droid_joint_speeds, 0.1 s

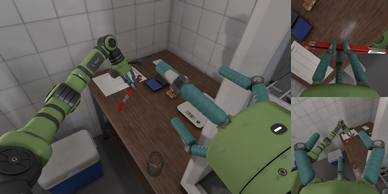R joints 77 14 -31 125 -104 67 9, 356 104 518, 19 98 -12, 96 -15 25, 102. L joints 48 59 -8 56 -108 100 -40, 512 534 152, 32 -32 -89, -37 -91 19, 20. Torso joints 605. Camera 211 -10 665, 41 60 -69, 83 -55 1

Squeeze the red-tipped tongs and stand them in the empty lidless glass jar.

[0.00, 0.00, 0.00, 0.00, 0.00, 0.00, 0.00, 0.00, -0.29, 0.10, 0.33, 0.29, 0.50, 0.11, -0.36, 1.00, 0.000]
